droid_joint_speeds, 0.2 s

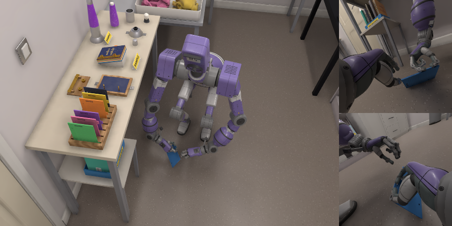R joints 69 19 -127 30 38 56 72, 281 -76 101, -49 64 -59, 80 60 -1, 7, tips 18 31 107, 19 61 108, 6 44 63, -10 43 56. L joints 45 25 -57 61 -12 32 35, 356 8 144, 12 -55 -82, -57 64 -51, 24, tips 15 -27 125, 24 -66 126, 6 -66 125, -10 -40 66. Torso joints 14. Base. Camera 1500 251 2012, -61 -20 -77, -32 95 2

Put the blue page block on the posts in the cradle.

[-0.08, -0.12, -0.03, -0.27, -0.03, 0.22, 0.19, 0.99, 0.000, 0.000, 0.000, 0.000, 0.000, 0.000, 0.000, 0.000, 0.000, 0.000, 0.000, 0.000, 0.05, -0.17, 0.00, -0.36, -0.01, 0.25, -0.09, 0.75, 0.000, 0.000, 0.000, 0.000, 0.000, 0.000, 0.000, 0.000, 0.000, 0.000, 0.000, 0.000, -0.001, 0.000, 0.000, 0.00]
